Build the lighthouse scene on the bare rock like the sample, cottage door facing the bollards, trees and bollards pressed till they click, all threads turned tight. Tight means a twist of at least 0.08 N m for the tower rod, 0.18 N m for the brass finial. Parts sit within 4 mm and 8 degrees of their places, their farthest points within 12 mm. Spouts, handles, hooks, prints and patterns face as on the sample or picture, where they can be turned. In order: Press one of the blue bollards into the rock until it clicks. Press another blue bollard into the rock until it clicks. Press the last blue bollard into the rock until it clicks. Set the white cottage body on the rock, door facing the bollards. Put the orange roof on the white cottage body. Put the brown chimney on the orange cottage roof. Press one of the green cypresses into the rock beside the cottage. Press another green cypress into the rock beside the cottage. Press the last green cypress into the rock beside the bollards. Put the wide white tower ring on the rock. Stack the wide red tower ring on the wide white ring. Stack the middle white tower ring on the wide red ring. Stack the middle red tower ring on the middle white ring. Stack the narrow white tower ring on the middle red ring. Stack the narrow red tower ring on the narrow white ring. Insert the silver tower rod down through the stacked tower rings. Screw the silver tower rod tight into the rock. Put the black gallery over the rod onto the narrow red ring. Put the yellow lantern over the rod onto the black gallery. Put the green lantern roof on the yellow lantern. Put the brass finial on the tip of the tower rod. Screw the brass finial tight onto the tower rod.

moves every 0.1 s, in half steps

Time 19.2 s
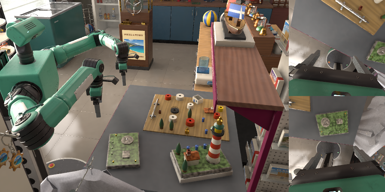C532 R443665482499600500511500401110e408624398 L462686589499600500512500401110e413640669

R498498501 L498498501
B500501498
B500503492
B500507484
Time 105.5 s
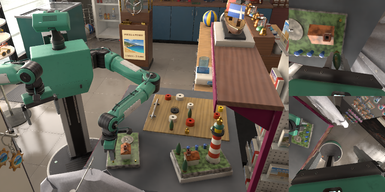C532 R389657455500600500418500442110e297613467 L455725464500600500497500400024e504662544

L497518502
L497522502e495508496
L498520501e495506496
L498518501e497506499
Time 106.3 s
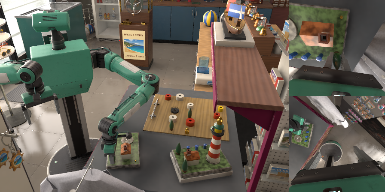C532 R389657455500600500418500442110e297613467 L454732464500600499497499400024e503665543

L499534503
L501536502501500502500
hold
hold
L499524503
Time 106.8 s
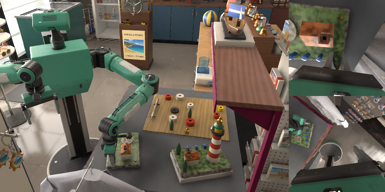C532 R389657455500600500418500442110e298613467 L454732464500600499497499400024e503665543

L499514503
L499504503
L499496503
L498494501
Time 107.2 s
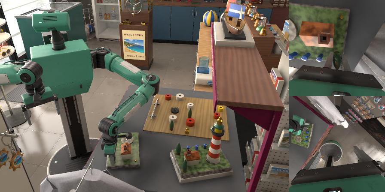C532 R389657454500600500418500442110e297613467 L454732464500600500497500400024e503665543

hold
hold
hold
L498494501500500500513
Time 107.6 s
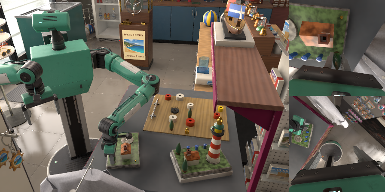C532 R389657455500600500418500442110e297613467 L454732464500600500497500400024e503665543

hold
hold
hold
L499494503
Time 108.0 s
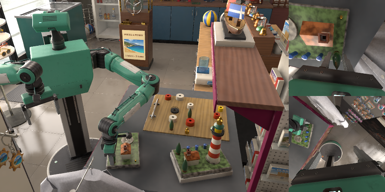C532 R389657455500600500418500442110e297613467 L454731463500600500497500400037e503665543

L499476503
L499454503
L499432503
L500418504e504456500
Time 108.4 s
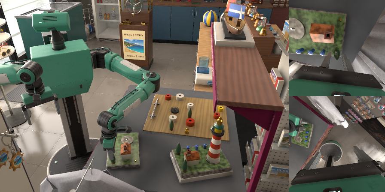C532 R389657455500600500418500442110e297613467 L454721464500600500497500400037e504661544

L509416511
L521424520500500500504
L545452541
L570480561
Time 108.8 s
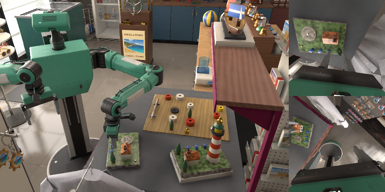C532 R389657455500600500418500442110e297613467 L461707469500600499497499400041e508653549

L583498572
L583500572e550498582
L580500571e545494582
Re504500500 L579500572
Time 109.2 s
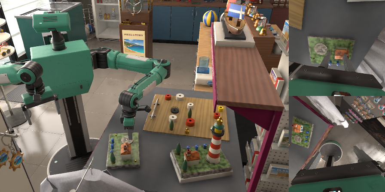C532 R389657455500600500418500442110e297613467 L479708485500600499497499400041e520653567

L581500573
L583498572
L581502573
L580500571
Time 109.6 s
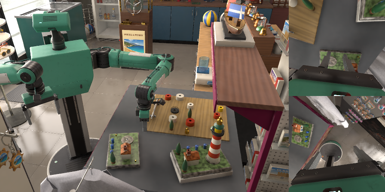C532 R389657455500600500418500442110e297613467 L497708500500600499497499400041e527653587

L580500571
L579500570
L579498570
L580498571502500499500
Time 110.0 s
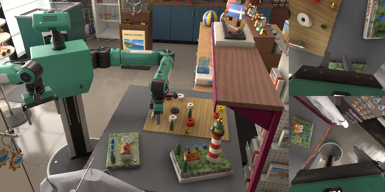C532 R389657455500600500418500442110e297613467 L515708515500600499497499400041e529654606

L580500571e500494572
L577500569e497492566
L565506557
L548514544
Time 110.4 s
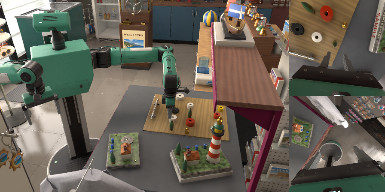C532 R389657455500600500418500442110e297612467 L531710529500600500497500400041e528653622

L528526525
L510532510
L500522504
hold
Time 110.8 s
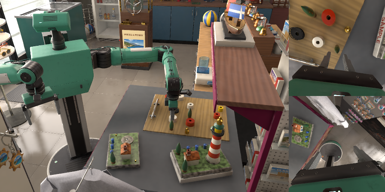C532 R389657455500600500418500442110e297613467 L534715531500600500497500400041e528654625

hold
hold
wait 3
L497496499
L495496499
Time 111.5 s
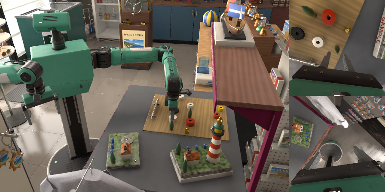C532 R389657455500600500418500442110e297612467 L534715531500600500497500400041e528654625

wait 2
L498498501
hold
L498506501
L497522499
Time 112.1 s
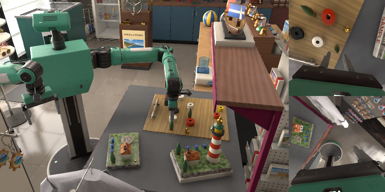C532 R389657455500600500418500442110e297612467 L534715531500600500497500400041e528654624

L499538498
L500548500
L498554501
L498556501
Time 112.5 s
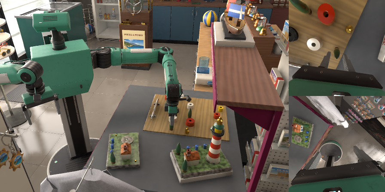C532 R389657455500600500418500442110e297612467 L534726530500600500497500400041e528656623

L498550501
L498538501
L496524500
hold
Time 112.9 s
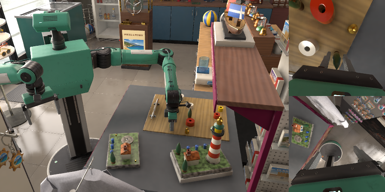C532 R389657455500600500418500442110e297612467 L534735530500600500497500400041e528658622

hold
hold
L498496501500500500460
hold
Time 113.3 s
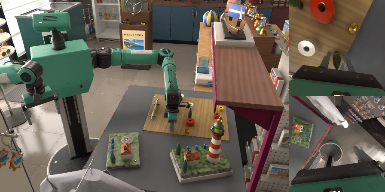C532 R389657455500600500418500442110e297612467 L534735531500600500497500400035e528659622

hold
hold
L498486501
L497466499
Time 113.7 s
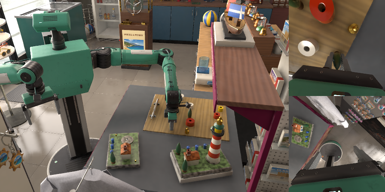C532 R389657455500600500418500442110e297612467 L534735530500600500497500400024e528658622

L486454487e503486485
L467452463
L449460439
L438476425
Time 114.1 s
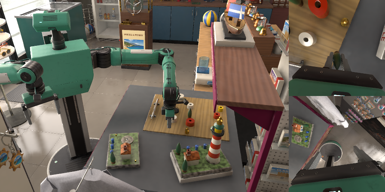C532 R389657455500600500418500442110e297612467 L528726523500600500497500400024e529656616

L435486420
L434488418
L434486418e492504406
L433486416e488498408
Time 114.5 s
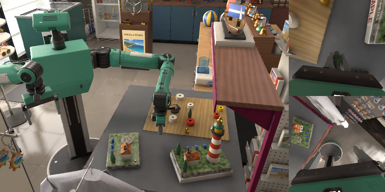C532 R389657455500600500418500442110e297612467 L514723505500600500497500400024e528658598

L431488417
L432490419
L434488418
L435488420
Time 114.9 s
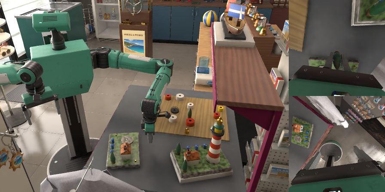C532 R389657455500600500418500442110e297612467 L500721487500600501497501400024e524658578

L435486420e461500405
L435488420e457496409
L440494428e456496417
L452504445
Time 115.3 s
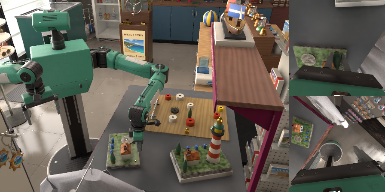C532 R389657455500600500418500442110e297612467 L486720470500600501497501400024e515658559

L470514464
L486526483
L495528496
L498516501
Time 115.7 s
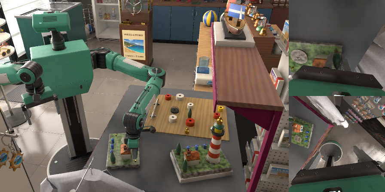C532 R389657455500600500418500442110e297613467 L482725465500600500497500400024e512660554

hold
hold
hold
hold
L501496502
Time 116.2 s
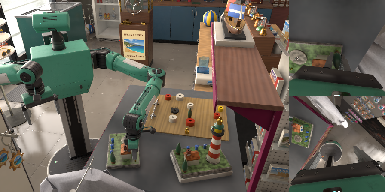C532 R389657455500600500418500442110e297613467 L482725465500600500497500400024e512661554

L502496503
hold
hold
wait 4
L498508501
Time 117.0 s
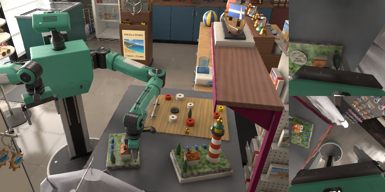C532 R389657455500600500418500442110e297613467 L483725465500600500497500400024e512661554

L498518501
L498522501
L498522501
L498520501
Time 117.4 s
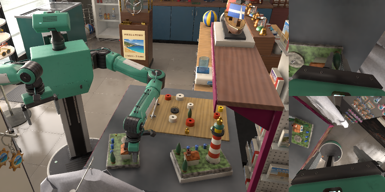C532 R389657455500600500418500442110e297613467 L482731465500600500497500400024e511663553

L499518503
L499518503
L499522503
L499530503
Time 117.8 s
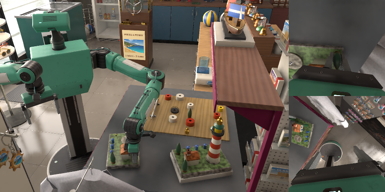C532 R389657455500600500418500442110e297613467 L482732465500600499497499400024e511664553

L499536503
L501538502
hold
hold
L499526503
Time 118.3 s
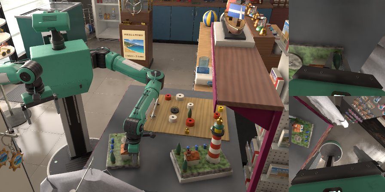C532 R389657455500600500418500442110e298613467 L482732465500600500497500400024e511665553

L499516503
L499506503
L499496503e499492498
L499494503
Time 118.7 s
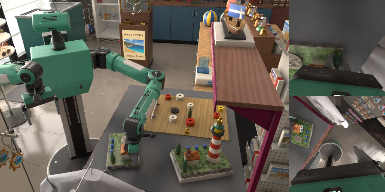C532 R389657454500600500418500442110e298613467 L482732465500600500497500400024e511664553

hold
hold
hold
L498494501500500500513
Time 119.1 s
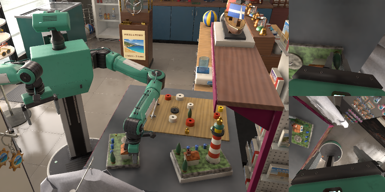C532 R389657455500600500418500442110e297612467 L482732465500600500497500400026e511664553

hold
hold
L499500503
L499496503
L499478503
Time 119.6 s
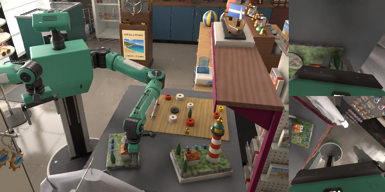C532 R389657455500600500418500442110e297612467 L482731465500600500497500400037e511663553

L499456503
L499432503
L500418504
L506416510500502500500
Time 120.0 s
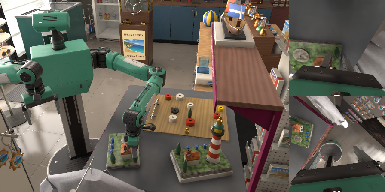C532 R389657455500600500418500442110e297612467 L482718465500600500497500400037e512658554

Re503504498 L515424522500504500504e511464515
L536452546500512500500e527476542
L559480570500518500500e538490566
L569496583501522502500e541498578
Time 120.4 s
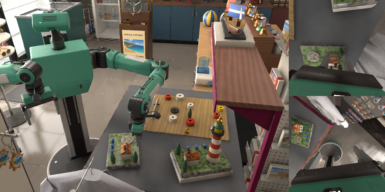C532 R389657455500600500418500442110e297612467 L490708473500600499489499401041e518653564

L570498585501522502500
L569500583502522499500
L569500583502522499500
L569500583502522499500
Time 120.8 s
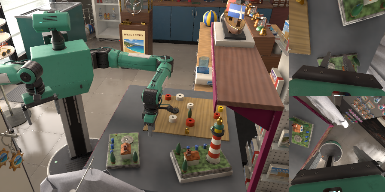C532 R389657455500600500418500442110e297613467 L505708491500600500472500404041e526653583

L569500583500522500500
L568500581500522500500e514498584
L568498581500522500500e509494580
L568498581502522499500e506494578
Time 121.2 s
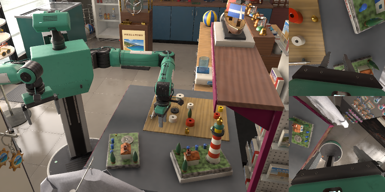C532 R389657455500600500418500442110e297612467 L521708509500600499456499410041e529653603

L569498583502522499500
L568498581500522500500
L568500581500522500500
L568500581502522499500
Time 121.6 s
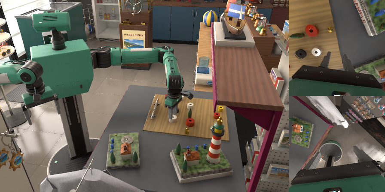C532 R389657455500600500418500442110e297612467 L536708526500600500442499418041e528653620

L568498581502522499500
L568498581500522500500
L569498583500522500500
L568498581499522498500
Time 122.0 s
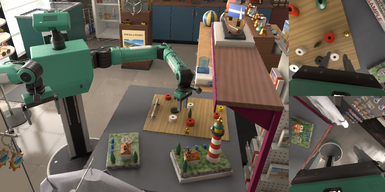C532 R389657455500600500418500442110e297613467 L551708544499600500429499429041e526652634

L564500579501522497500
L552506567502518499500
L541514550500514500500
L523526528500508500500
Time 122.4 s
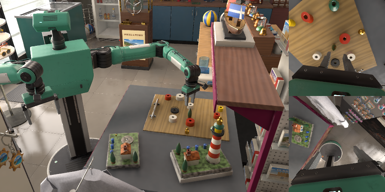C532 R389657455500600500418500442110e297613467 L564710558500600500420499440041e523652643

L510532513
L499522503502502499500
hold
hold
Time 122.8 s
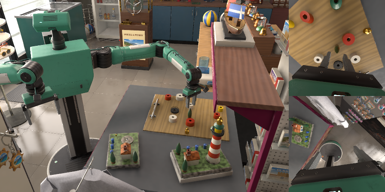C532 R389657455500600500418500442110e297613467 L565715559500600500419500441041e523652643

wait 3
L498498501
hold
hold
L497496499
hold
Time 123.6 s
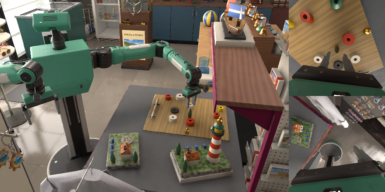C532 R389657455500600500418500442110e297613467 L565715559500600500419500441041e523652643

hold
L497498502
L497506502
L498520501
L497536499
